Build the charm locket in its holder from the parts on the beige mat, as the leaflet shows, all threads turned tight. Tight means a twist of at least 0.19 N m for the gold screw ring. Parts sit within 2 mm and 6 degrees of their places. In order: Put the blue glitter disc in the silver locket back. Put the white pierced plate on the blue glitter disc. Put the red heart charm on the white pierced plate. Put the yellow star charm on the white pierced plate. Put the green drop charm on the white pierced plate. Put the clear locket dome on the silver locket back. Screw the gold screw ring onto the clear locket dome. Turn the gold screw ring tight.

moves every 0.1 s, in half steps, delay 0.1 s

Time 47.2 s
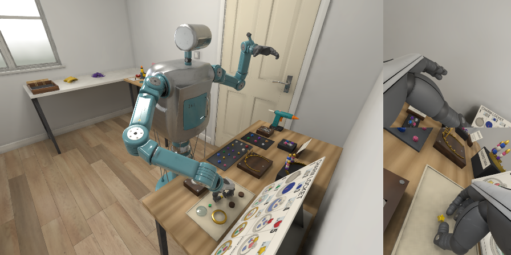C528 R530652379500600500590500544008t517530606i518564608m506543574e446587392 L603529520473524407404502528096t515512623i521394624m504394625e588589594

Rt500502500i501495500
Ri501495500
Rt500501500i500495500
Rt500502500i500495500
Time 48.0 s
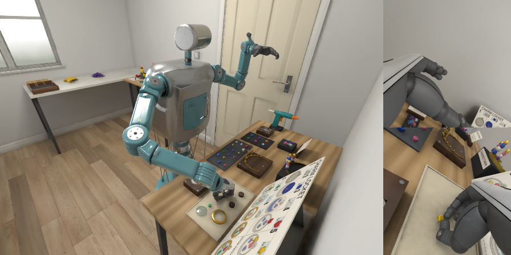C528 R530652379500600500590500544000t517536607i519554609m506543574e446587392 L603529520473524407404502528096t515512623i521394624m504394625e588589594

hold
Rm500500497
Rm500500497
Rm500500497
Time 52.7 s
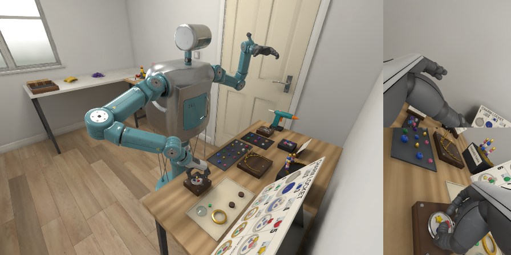C528 R505644399501600500600499508009t518530607i518564608m506543574e413573398 L603529520473524407404502528096t515512623i521394624m504394625e588589594

R501476490
hold
hold
hold
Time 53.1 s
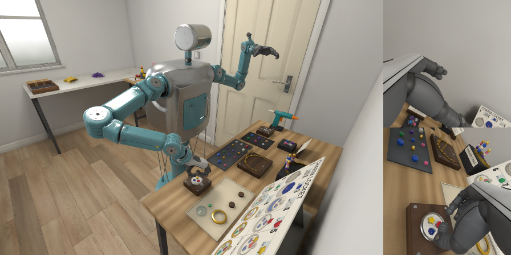C528 R505640398501600500600499508009t518530607i518564608m506544574e412571398 L603529520473524407404502528096t515512623i521394624m504394625e588589594

R499506506
R497512510
R499518510
R500520504
R500518500
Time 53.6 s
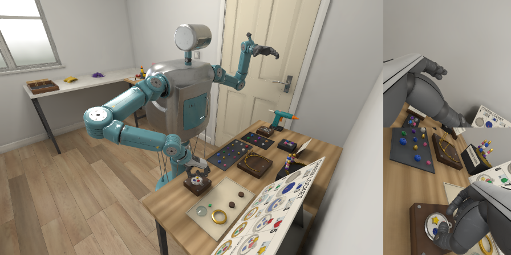C528 R504642399501600500600499508009t518530607i518564608m506544574e412572398 L603529520473524407404502528096t515512623i521394624m504394625e588589594

R500514500e506500497
R500508500
R500504498
hold
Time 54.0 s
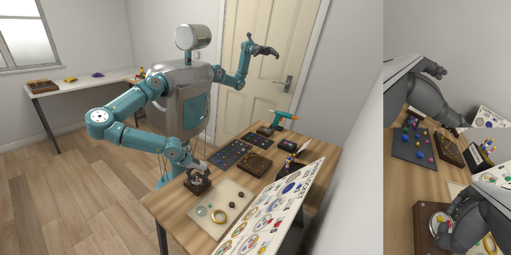C528 R505645399501600500600499508009t518530607i518564608m506544574e413572398 L603529520473524407404502528096t515512623i521394624m504394625e588588594

hold
hold
Rt500505500i501494500
hold
hold
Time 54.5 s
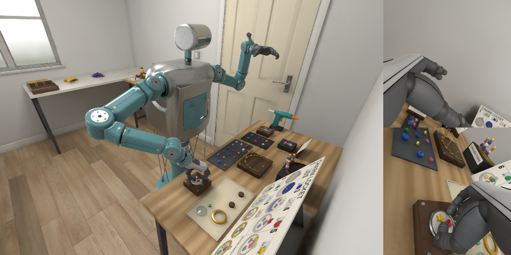C528 R504646399501600500600499508008t518531607i518563608m506544574e413572398 L603529520473524407404502528096t515512623i521394624m504394625e588589594

Ri500494499
Ri500494500
Rt500501500
Rt500502500i501495500
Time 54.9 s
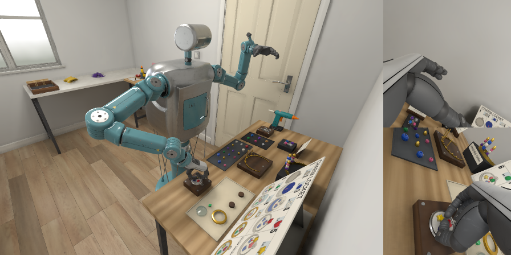C528 R504646399501600500600499508000t518535607i519556608m506544574e413572398 L603529520473524407404502528096t515512623i521394624m504394625e588589594

Rt500503499
Rt500500499i500498499
Rt500502497i500497497m500500498
Rt500503497i500496497m500500497
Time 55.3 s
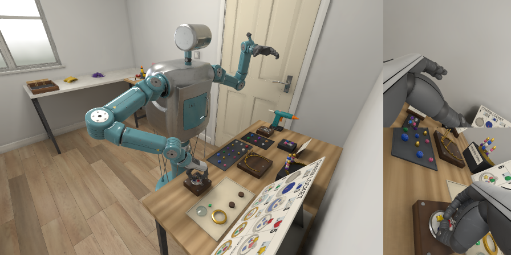C528 R504645399501600500600499508000t518536607i519553609m506544574e413572398 L603529520473524407404502528096t515512623i521394624m504394625e588589594

Rt501505498i501496498m500500497
Rm500500497
Rm500500497
R502500502500490500500i501495497m500500497
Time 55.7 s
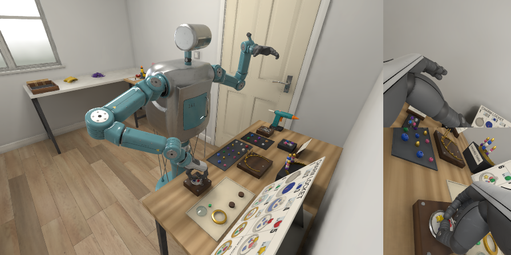C528 R504646399501600500600499508000t518535607i519553609m506544571e413572398 L603529520473524407404502528096t515512623i521394624m504394625e588589594

R502500502500482500500
R502500500500486500500t500504498m500500497
R502500500500494500500
hold
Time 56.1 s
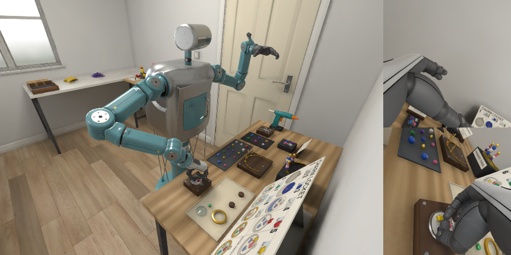C528 R505646399501600500599499516000t518535607i519553609m506544568e414573398 L603529520473524407404502528096t515512623i521394624m504394625e588589594

R500500500m500501498
hold
Rt500502499i500498499m500500499
Rt501500500i500499500m500499501
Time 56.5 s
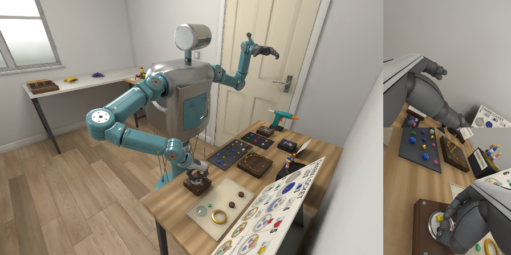C528 R505645399501600501599499517000t518535607i519553609m506545565e414573398 L603529520473524407404502528096t515512623i521394624m504394625e588589594

Rt500499500i500501500
Rt500498500i500502500
Rt500497500i500503500
Rt500493500i499510499m500500504
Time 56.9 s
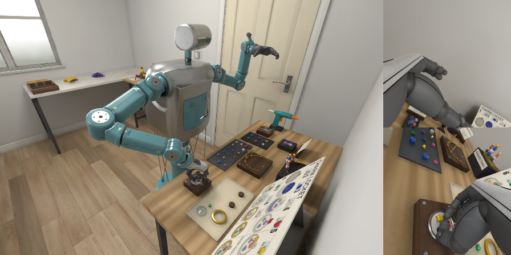C528 R505645399501600501599499517000t518534607i519554609m506544566e414573398 L603529520473524407404502528096t515512623i521394624m504394625e588589594

Rt500494501m500500506
Rt500498499m500500506
Rt500501500m500500504
Rm500500503
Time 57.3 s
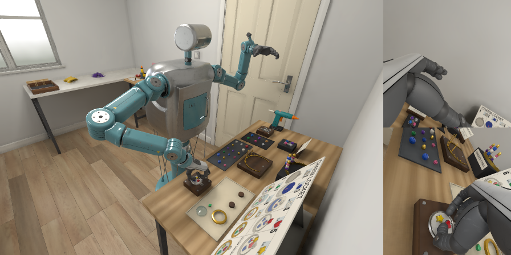C528 R505646399501600501599499517009t518529607i518563608m506544572e414573398 L603529520473524407404502528096t515512623i521394624m504394625e588589594

R500496500
R500488500
R500480496
R501474490
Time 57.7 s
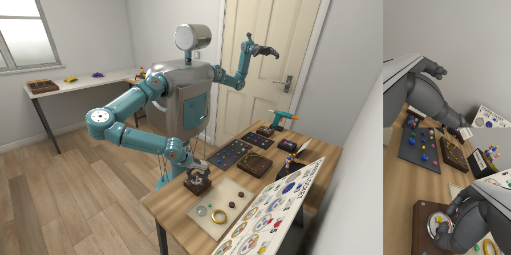C528 R505644399501600501599499517008t518530607i518564608m506544574e414572398 L603529520473524407404502528096t515512623i521394624m504394625e588589594

R503476490
hold
hold
R500500500
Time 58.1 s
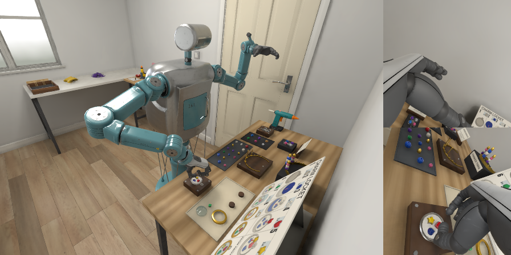C528 R505640398501600501599499517008t518530607i518564608m506544574e413571398 L603529520473524407404502528096t515512623i521394624m504394625e588589594

hold
R500498496500502500500
R506492481500510500500
R512486462500520500500
R521496439500536500500
R526508418498548502500
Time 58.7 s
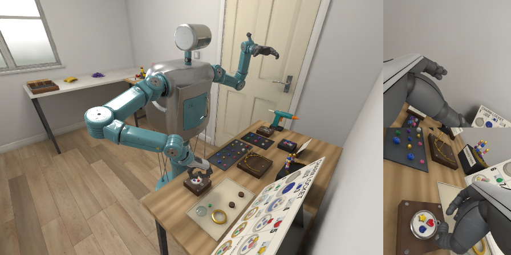C528 R507639393501600501600499507008t518530607i518564608m506544574e414571397 L603529520473524407404502528096t515512623i521394624m504394625e588589594

R528520414498550502500
R524524418500548500500
R520526431500542500500
R516526446498534500500
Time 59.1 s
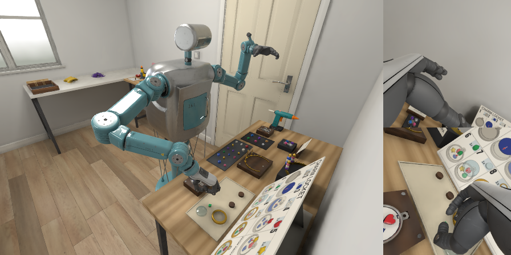C528 R512643376500600501596501473008t518530607i518564608m506544574e420575395 L603529520473524407404502528096t515512623i521394624m504394625e588589593

R512526464498522500500
R507522479498512500500
R503514490
hold
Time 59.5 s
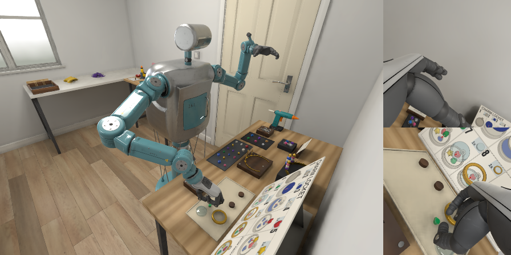C528 R514647369499600500591501459008t518530607i518564608m506544574e424579394 L603529520473524407404502528096t515512623i521394624m504394625e588589594

hold
hold
R504508503e504496498
R507514507500498498500
R507518505
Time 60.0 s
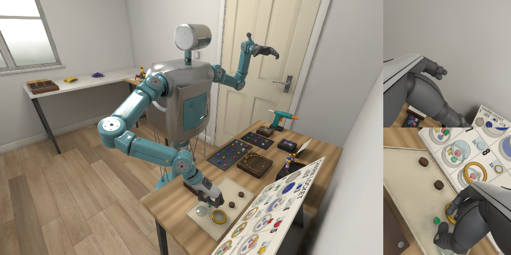C528 R514648369499600500591501459008t518530607i518564608m506544574e425579394 L603529520473524407404502528096t515512623i521394624m504394625e588589594

R502518502
R502514500
R500510500
hold
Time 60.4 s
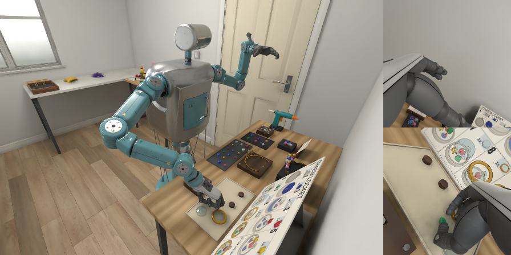C528 R515652370500600500592500460008t518530607i518564608m506544574e426580394 L603529520473524407404502528096t515512623i521394624m504394625e588589593

hold
hold
Rt500505499i500495500
hold
Ri500495500
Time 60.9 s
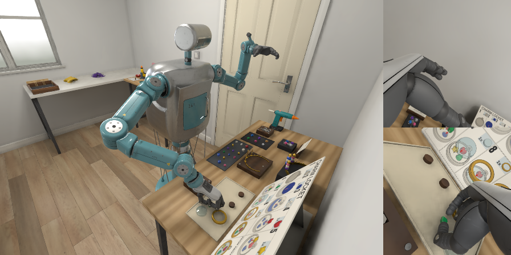C528 R515652370500600500592500460007t518531607i518563608m506544574e426581394 L603529520473524407404502528096t515512623i521394624m504394625e588589593

Rt500502500i501495500
Ri501495500
Rt500501500i501495500
Rt500499499i500499499
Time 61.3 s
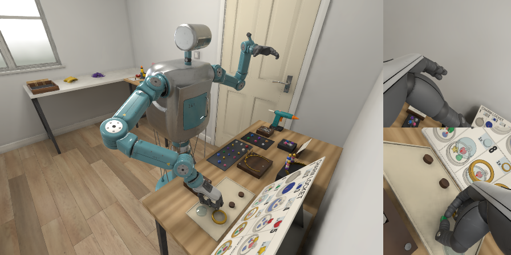C528 R515652370500600500592500460000t518535607i519557608m506544574e426581394 L603529520473524407404502528096t515512623i521394624m504394625e588589593

Rt500502498i500498498m500500497
hold
Rt500504498i500496498m500500497
Rm500500497
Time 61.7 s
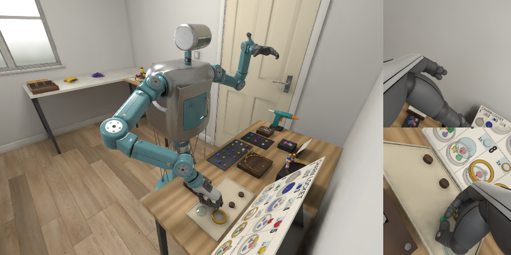C528 R515652370500600500592500460001t518534606i519556608m507544572e426581394 L603529520473524407404502528096t515512623i521394624m504394625e588589593

Rm500500497
Ri501496498m500500497
R500496502m500500497
R495482511500504500500
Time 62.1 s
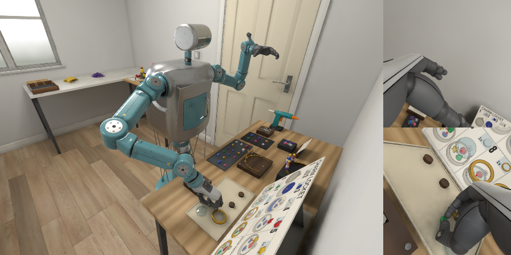C528 R515652370500600500592500460001t518534606i519556608m507544569e426581394 L603529520473524407404502528096t515512623i521394624m504394625e588589593

R489468522500514500500m500500497
R479462539502536502500
R472464552502558502500
R469468558500572500500
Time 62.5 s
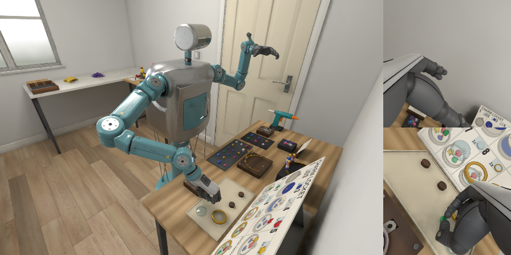C528 R513647374500600500586500450001t518534606i519556608m507544565e422579395 L603529520473524407404502528096t515512623i521394624m504394625e588589593

R469474558500576500500
R469478556500578500500
R471484556500578500500
R472492552500572500500
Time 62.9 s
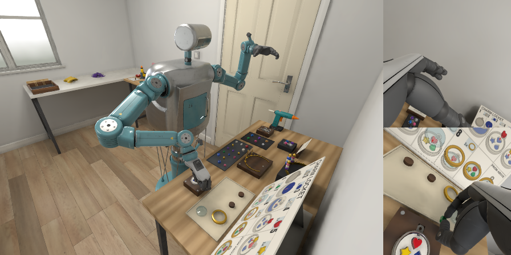C528 R506641386500600500549500413001t518534606i519556608m507544565e422581396 L603529520473524407404502528096t515512623i521394624m504394625e588589593

R475498545500564502500e548540498
R481504539500554502500
R486508530500544502500
R491516521502528502500
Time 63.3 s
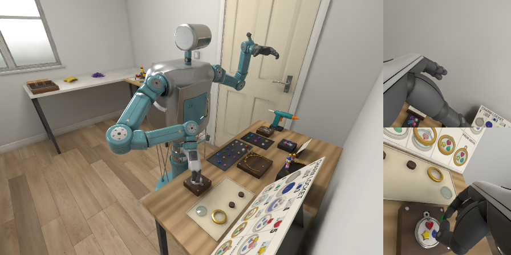C528 R501640395501600499505499400001t518534606i519556608m507544565e430589396 L603529520473524407404502528096t515512623i521394624m504394625e588589593

R494518513502516502500
R497514508
hold
hold
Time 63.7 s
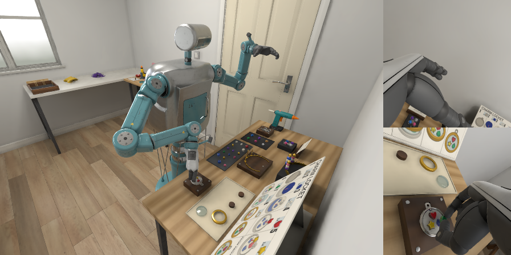C528 R499643398500600500491500400001t518534606i519556608m507544565e433594398 L603529520473524407404502528096t515512623i521394624m504394625e588589593

R500500500
hold
R500502498500504500500
R500506498500512500500
R498508500500514500500
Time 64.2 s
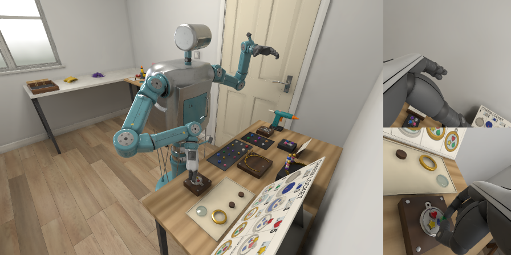C528 R499643398500600500489500401001t518534606i519556608m507544565e434594398 L603529520473524407404502528096t515512623i521394624m504394625e588589593

R498508500
R500508500
R500508500
R500506500
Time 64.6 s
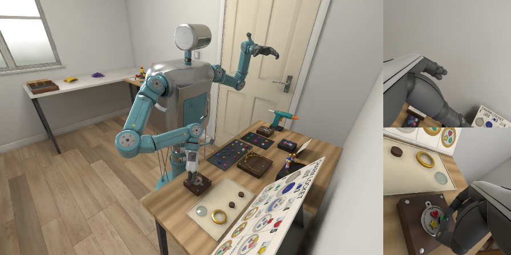C528 R499645398500600500484500401001t518534606i519556608m507544565e435596398 L603529520473524407404502528096t515512623i521394624m504394625e588589593

hold
R500502500
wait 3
Rt500502499i500498499
Rt501500500i500499500
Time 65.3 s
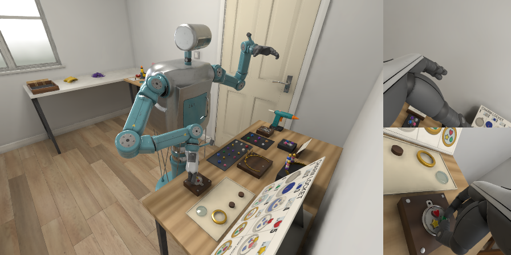C528 R499645398500600500484500401001t518534606i519556608m507544565e435596399 L603529520473524407404502528096t515512623i521394624m504394625e588589593

Rt500499500i500501500
Rt500498500i500502500
Rt500497500i500503500
Rt500495500i499507500m500500504
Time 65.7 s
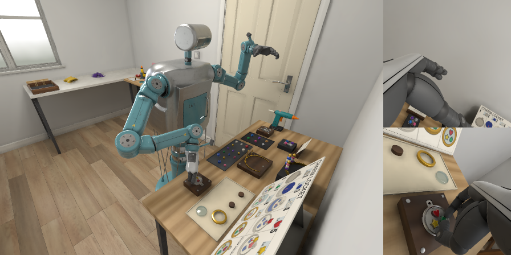C528 R499645398500600500484500401002t518534606i519557608m507544565e435596399 L603529520473524407404502528096t515512623i521394624m504394625e588589593

Rt500498500m500500506
Rm500500506
Rm500500505
Rm500500504
